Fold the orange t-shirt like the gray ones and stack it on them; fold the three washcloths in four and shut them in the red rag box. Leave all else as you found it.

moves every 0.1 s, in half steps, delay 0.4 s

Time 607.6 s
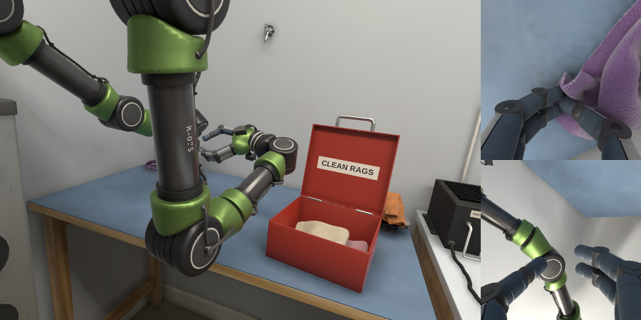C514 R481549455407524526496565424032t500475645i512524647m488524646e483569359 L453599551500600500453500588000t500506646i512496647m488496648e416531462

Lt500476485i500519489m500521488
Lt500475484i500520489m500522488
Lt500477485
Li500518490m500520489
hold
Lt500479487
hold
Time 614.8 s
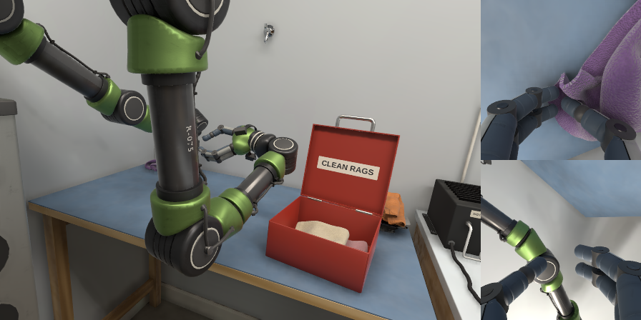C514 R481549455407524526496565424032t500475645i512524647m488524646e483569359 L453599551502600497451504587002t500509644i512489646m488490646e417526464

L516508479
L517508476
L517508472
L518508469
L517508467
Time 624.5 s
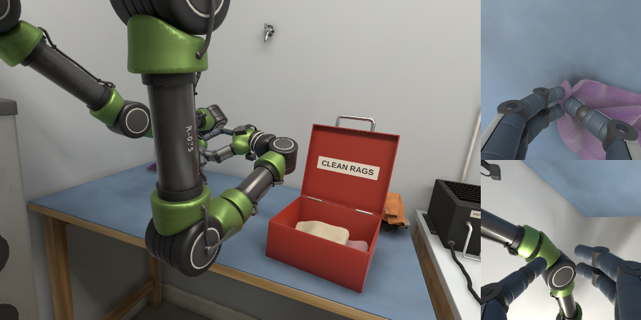C514 R481549455407524526496565424032t500475645i512524647m488524646e483569359 L462590527493600500410494544000t500512645i512496646m488498646e425533453

L467462478489530523500
L464462477489530523500
L464462475487530524500
L465460475488528526500
L467460474488526526500
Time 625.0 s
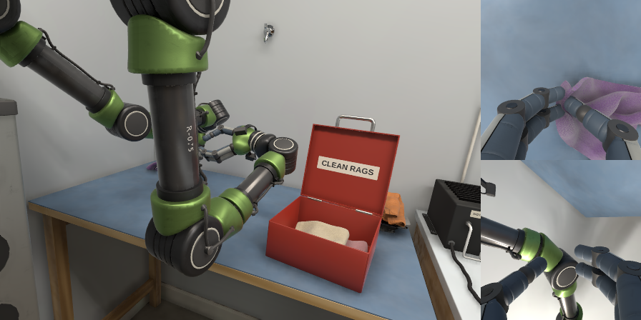C514 R481549455407524526496565424032t500475645i512524647m488524646e483569359 L457583524478597496422485560000t500512645i512496646m488499646e425536450

L468460475489520528500
L470460475488516530500
L471460476489512532500
L473460476489510532500
L473462476491508531500
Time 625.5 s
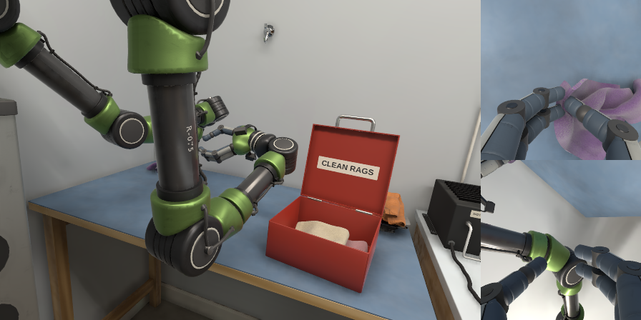C514 R481549455407524526496565424032t500475645i512524647m488524646e483569359 L450575519461592494438479576000t500512645i512497646m488499646e423541446

L473464476490508529500
L474464475490508529500
L474466475491508527500
L475468476491508527500
L475468476493508526500
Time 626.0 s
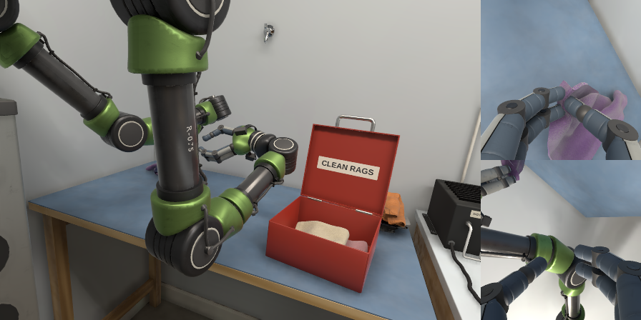C514 R481549455407524526496565424032t500475645i512524647m488524646e483569359 L444567514442581491450473582000t500512645i512497646m488499646e424541444

L478470477493508526500i500518490
L479470479492506524500
L481474480493506521500
L482476482492506520500
L482478482494506519500
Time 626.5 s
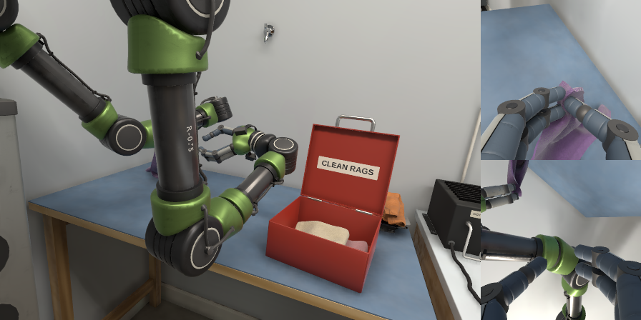C514 R481549455407524526496565424032t500475645i512524647m488524646e483569359 L439560510427568490460470587000t500512645i512497646m488499646e424544441

L483480484494504516500
L488486488497504512500
hold
hold
hold
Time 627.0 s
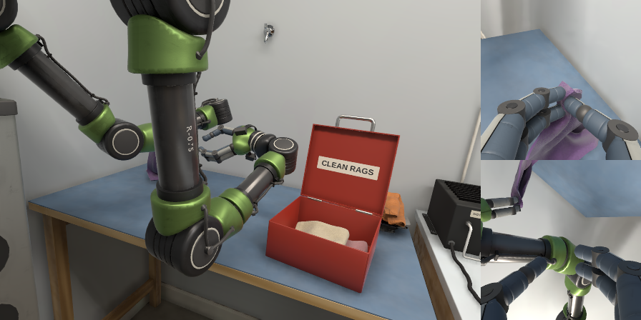C514 R481549455407524526496565424032t500475645i512524647m488524646e483569359 L435555506418557491468469590000t500512645i512497646m488499646e423546438

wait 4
L497494499
L497490499
Re499490498 L497484499e502486504
Re498482496 L499480498e502478504
Re496474495 L499476498e502472504
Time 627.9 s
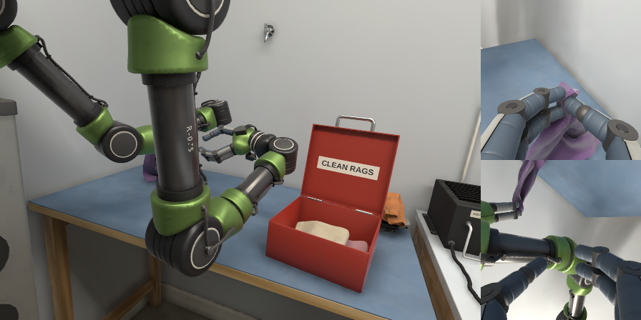C514 R481549455407524526496565424032t500475645i512524647m488524646e483569359 L434554505416553491471469590000t500512645i512497646m488499646e423547437

R497502499e496472495 L498472496e501468502
Re496468495 L496468497e501464502
Re496464495 L497462499e502460504
R499500498e496460495 L497458499e502456504
Re496456495 L497454499e502452504
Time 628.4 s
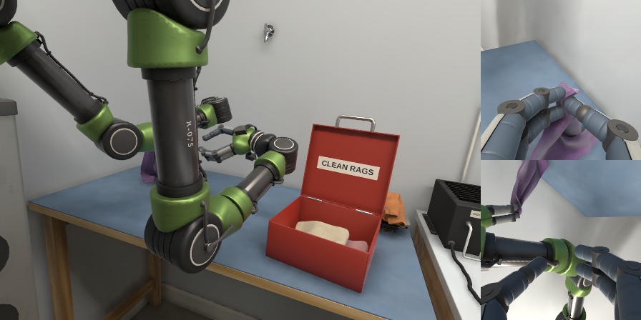C514 R481549455407524526496565424032t500475645i512524647m488524646e482566359 L434550505416553491471469590000t500512645i512497646m488499646e423543438

Re497452495 L497450499e502448504
Re498448496 L499446498e502444504
Re498446496 L499444498e502442504
R497500499500500500500e499444498 L499442498e502442504
Re499444498 L496440497e502442504
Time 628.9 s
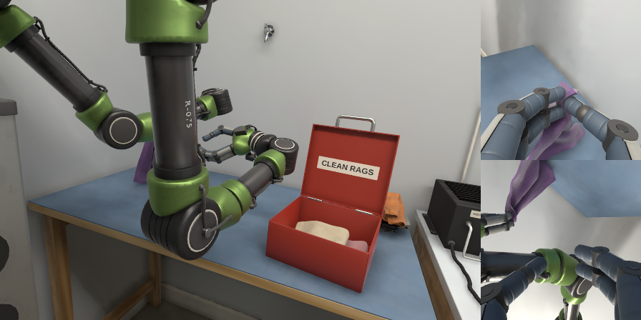C514 R481549455407524526496565424032t500475645i512524647m488524646e482558357 L434542505416553491471469590000t500512645i512497646m488499646e423535438

Re500444500 L496438497e502440504
Re501442502 L496438497e502440504
Re502442504 L497438499e502438504
Re503442505 L497436499e502438504
Re505442506 L497436499e502438504
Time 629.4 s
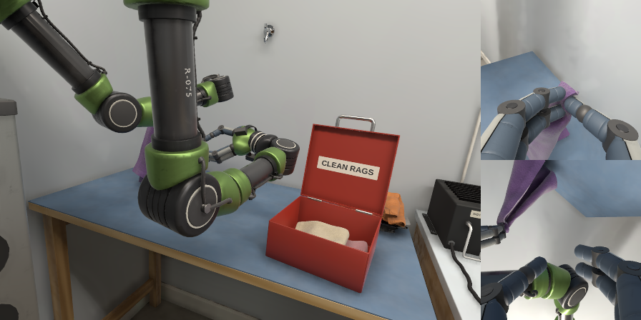C514 R481549455406524526496565424032t500475645i512524647m488524646e481547357 L434531505416553491471469590000t500512645i512497646m488499646e423524438

Re505442506 L497438499e502438504
Re506442508 L499440498e502440504
Re507442510 L498442496e502440504
Re508442512 L498444496e501440502
Re509442514 L496446497e501440502
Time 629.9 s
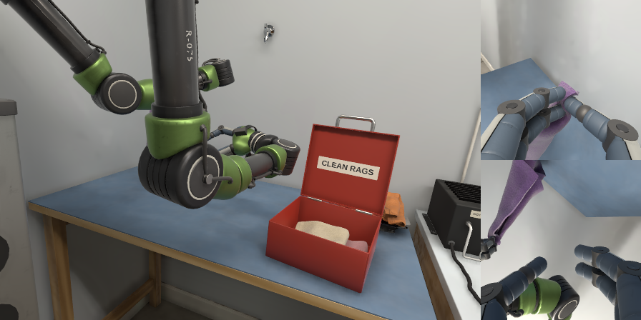C514 R481549455406524526495565424032t500475645i512524647m488524646e482535357 L434519505416553491471469590000t500512645i512497646m488499646e423512438

Re509442514 L497450499e501442502
Re511444514 L497454499e501444502
R496498497e509450514 L497458499e501450502
Re509456514 L497462499e502456504
Re508464512 L496466497e502464504
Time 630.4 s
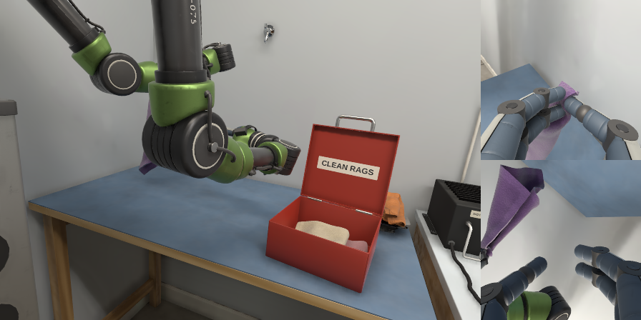C514 R481549455406524526495565424032t500475645i512524647m488524646e483524359 L434507505416553491471469590000t500512645i512497646m488499646e423501438

R499496498e508470512 L496470497e502468504
Re507476510 L496474497e502474504
L497480499e502480504
L499486498e502484504
L499490498
